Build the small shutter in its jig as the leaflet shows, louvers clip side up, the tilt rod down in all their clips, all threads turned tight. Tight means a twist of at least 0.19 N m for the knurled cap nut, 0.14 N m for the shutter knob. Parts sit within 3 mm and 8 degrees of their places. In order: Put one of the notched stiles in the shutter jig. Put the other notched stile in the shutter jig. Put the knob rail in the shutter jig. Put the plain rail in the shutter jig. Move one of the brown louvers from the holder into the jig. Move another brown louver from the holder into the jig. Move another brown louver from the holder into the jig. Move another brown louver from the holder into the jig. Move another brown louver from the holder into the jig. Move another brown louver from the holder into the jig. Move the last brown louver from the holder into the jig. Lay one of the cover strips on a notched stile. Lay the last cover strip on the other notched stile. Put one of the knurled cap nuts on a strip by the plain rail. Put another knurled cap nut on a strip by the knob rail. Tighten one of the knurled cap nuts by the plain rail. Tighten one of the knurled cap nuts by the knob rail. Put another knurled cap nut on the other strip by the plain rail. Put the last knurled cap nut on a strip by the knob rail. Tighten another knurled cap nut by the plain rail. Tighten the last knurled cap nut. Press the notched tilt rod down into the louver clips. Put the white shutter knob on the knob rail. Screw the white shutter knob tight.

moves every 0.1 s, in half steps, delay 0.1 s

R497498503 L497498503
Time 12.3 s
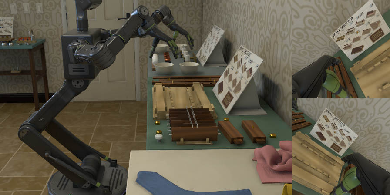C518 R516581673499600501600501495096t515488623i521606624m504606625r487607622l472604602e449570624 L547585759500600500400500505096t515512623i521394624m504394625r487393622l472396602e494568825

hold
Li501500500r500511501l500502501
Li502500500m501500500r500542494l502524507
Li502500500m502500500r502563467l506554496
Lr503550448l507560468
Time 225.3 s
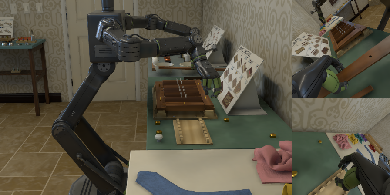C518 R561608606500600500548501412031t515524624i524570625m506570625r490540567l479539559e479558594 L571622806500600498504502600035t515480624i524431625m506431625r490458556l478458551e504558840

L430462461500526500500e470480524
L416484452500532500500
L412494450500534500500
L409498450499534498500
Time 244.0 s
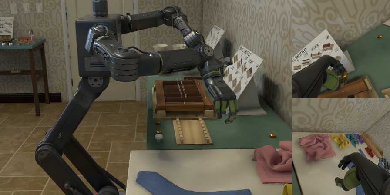C518 R560608536500600501548501412031t515524624i524570625m506570625r490540567l479539559e478558524 L572607657501600499402501480016t515470625i524437626m506441625r490457556l478458551e528537726

L454500583501462502500
L461500570500468503500
L471500554500476503500
L482500535501486502500
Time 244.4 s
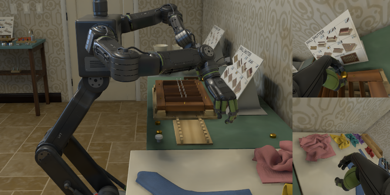C518 R560608536500600501548501412031t515524624i524570625m506570625r490540567l479539559e478559524 L563607673500600499411500455016t515470625i524437626m506441625r490457556l478458551e525536735

hold
L495500504
hold
hold
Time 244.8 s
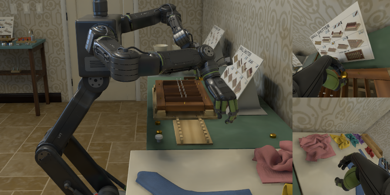C518 R560608536500600501548501412031t515524624i524570625m506570625r490540567l479539559e478559524 L562607676500600499412500452016t515470625i524437626m506441625r490457556l478458551e525536736

B500501501
B501506510
B503515527
B504525544
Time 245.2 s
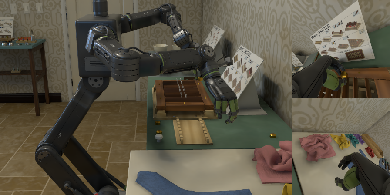C518 R563609539500600501550501414031t515524624i524570625m506570625r490540567l479539559e483559528 L561607679500600500413500450016t515470625i524437626m506441625r490457556l478458551e522536742

B504531555
B504534559
B505532555
B504525544
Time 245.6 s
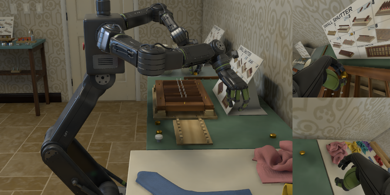C518 R582608577500600500564500423031t515524624i524570625m506570625r490540567l479539559e506559551 L557608715500600499423499436016t515470625i524437626m506441625r490457556l478458551e508536769

B502516528
B500505510
hold
hold
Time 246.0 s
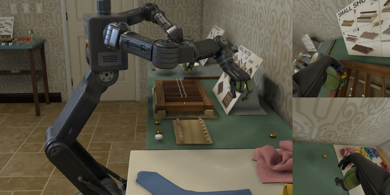C518 R587608592500600500569500428031t515524624i524570625m506570625r490540567l479539559e511558558 L553608728500600499428499431016t515470625i524437626m506441625r490457556l478458551e503536776

L501498502500498500500t502482494m500510495
hold
hold
L495498504
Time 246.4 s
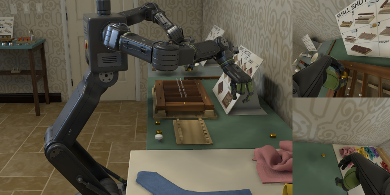C518 R587609591500600500569501428031t515524624i524570625m506570625r490540567l479539559e511559558 L554607727500600499428500431016t515470625i524437625m506442625r490457556l478458551e503536775

hold
hold
hold
R512496498500494500500
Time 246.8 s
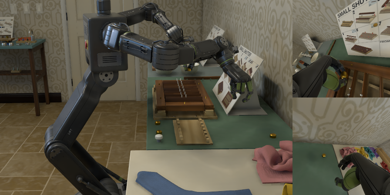C518 R587609590500600501569501428031t515524624i524570625m506570625r490540567l479539559e511559558 L553607727500600499428500431016t515470625i524437625m506442625r490457556l478458551e503536775

R527496496499488498500
R549496491499482498500
R570496485499474498500
R585500481499468498500
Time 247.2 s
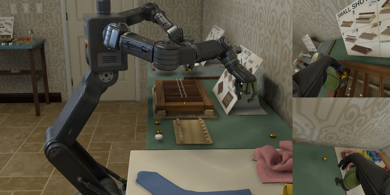C518 R596609589500600500576500435031t515524624i524570625m506570625r490540567l479539559e514559560 L553607727500600499428500431016t515470625i524437625m506442625r490457556l478458551e503536775

R592506477500464497500
R586526480499466496500
R576548483499470496500
R551574490497480497500
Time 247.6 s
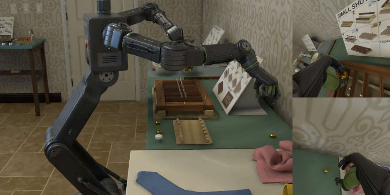C518 R615613584500600500590500457032t515524624i524570625m506570625r490540567l479539559e522562568 L553607727500600499428500431016t515470625i524437625m506442625r490457556l478458551e503536775

R525588496497490497500
R507588499500496497500
R500576500500498497500
R496554501
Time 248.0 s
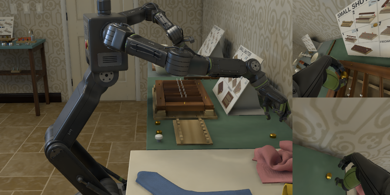C518 R621632583501600500593499463032t515524624i524570625m506570625r490540567l479539559e524569573 L553607727500600499428500431016t515470625i524437625m506442625r490457556l478458551e503536775

R497532503
R498512501
hold
hold
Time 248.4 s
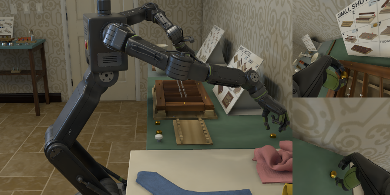C518 R621639583502600500593498464032t515524624i524570625m506570625r490540567l479539559e524571574 L553607727500600499428500431016t515470625i524437625m506442625r490457556l478458551e503536775

R496496501
hold
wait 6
R498496504
R497496505
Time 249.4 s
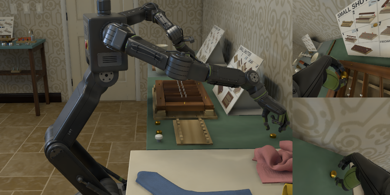C518 R621639583502600500593498464032t515524624i524570625m506570625r490540567l479539559e524571573 L553607727500600499428500431016t515470625i524437625m506442625r490457556l478458551e503536775

hold
hold
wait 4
R497498505
R496500508
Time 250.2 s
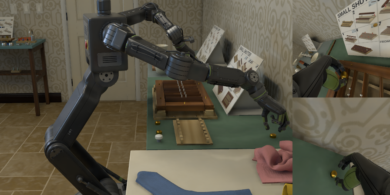C518 R621639583502600500593498464032t515524624i524570625m506570625r490540567l479539559e524571574 L553607727500600499428500431016t515470625i524437625m506442625r490457556l478458551e503536775

R496500511
R498500510
R498500507
R498500504500498500500
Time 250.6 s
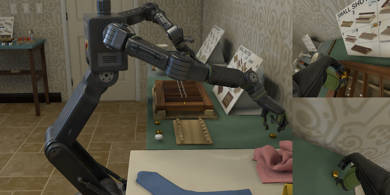C518 R621640585502600500593498464032t515524624i524570625m506570625r490540567l479539559e525572574 L553607727500600499428500431016t515470625i524437625m506442625r490457556l478458551e503536775

R497506503
R497516500
R497520500
R497520503
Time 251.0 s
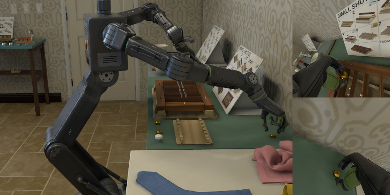C518 R621642585501600500593499464032t515524624i524570625m506570625r490540567l479539559e525573575 L553607727500600499428500431016t515470625i524437625m506442625r490457556l478458551e503536775

R497514503
R498508501
R498502501
hold
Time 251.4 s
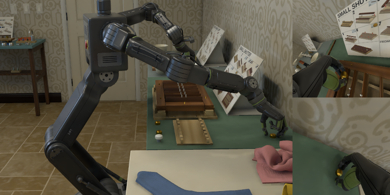C518 R621646585501600500593499464032t515524624i524570625m506570625r490540567l479539559e525574576 L553607727500600499428500431016t515470625i524437625m506442625r490457556l478458551e503536775

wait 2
R498498501
hold
Lt501482495
R496498501
